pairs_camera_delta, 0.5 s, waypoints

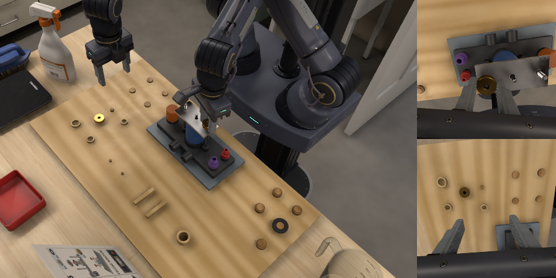R -252 -174 1130, -6 59 80, 73 -52 44, 69. L -1 -42 1077, -6 58 81, -50 -72 48, 29. Base. Camera 1014, 6 -59 -81

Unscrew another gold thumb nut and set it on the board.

R: position x=+9 y=+4 z=-2 | L: position x=+3 y=-4 z=-21 rotation rx=-0.2 ry=+1.6 rz=+2.1 grip=-29 | base forward=+0 left=+0 turn_left=+0.0
